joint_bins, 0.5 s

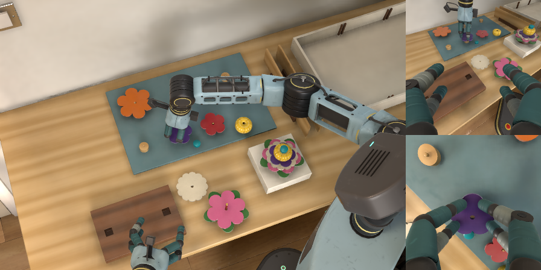R joints 71 15 -71 54 66 -85 107, 608 -114 55, 8 2 -100, 34 -94 0, 14, tips 19 -16 129, 19 14 129, -19 27 131, -19 -29 131. L joints 8 99 -22 125 -29 35 -166, 430 202 210, 33 -80 -50, -92 -38 0, 81, tips 19 49 131, 19 -49 131, -19 -49 131, -19 49 131. Torso joints 681. Base. Camera 150 486 1476, 24 -39 -89, -82 -56 3

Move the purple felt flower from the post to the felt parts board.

127 129 129 129 128 129 128 0 129 123 131 128 135 134 128 136 133 128 121 133 128 128 128 128 128 128 128 186 128 128 128 128 128 128 128 128 128 128 128 128 128 128 128 128
